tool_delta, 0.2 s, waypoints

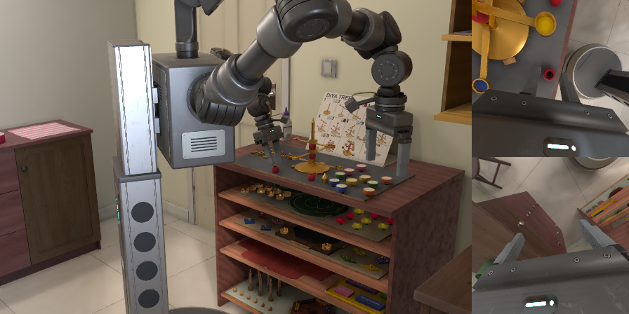R 328 348 1092, 0 100 0, -30 0 95, 110. L 138 562 1812, 27 93 -27, -71 0 -70, 38. Base. Camera 619, 0 29 96, 100 2 0

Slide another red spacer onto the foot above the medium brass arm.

R500500500 L497500508 B500500500
